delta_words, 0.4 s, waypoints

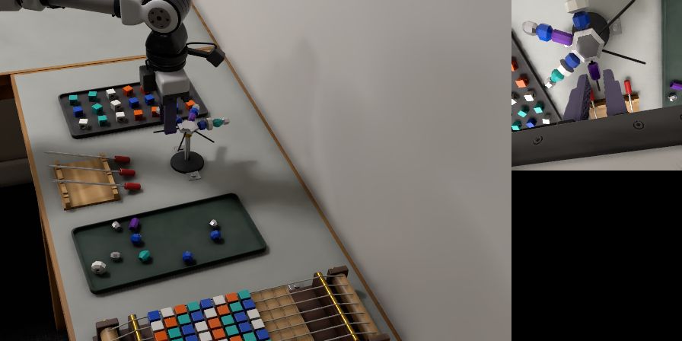R -99 822 1124, 1 100 1, 35 0 -94, 18. Base. Camera 930, 5 64 77, 100 -7 0

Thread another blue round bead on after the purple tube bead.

R left 13 up 9 near 65 cw 7 open 4 B500500500
